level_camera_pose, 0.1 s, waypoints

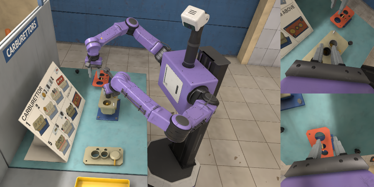R -214 844 1173, 0 100 1, -100 0 1, 40. L -108 793 961, -35 76 55, 84 -1 54, 28. Base. Camera 929, 5 64 77, 100 -8 0
R446711543500600501400500501040 L473698490465576555584499554028 B500500500

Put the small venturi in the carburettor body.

R446711543500600500400500502040 L473701490465576555584499555018
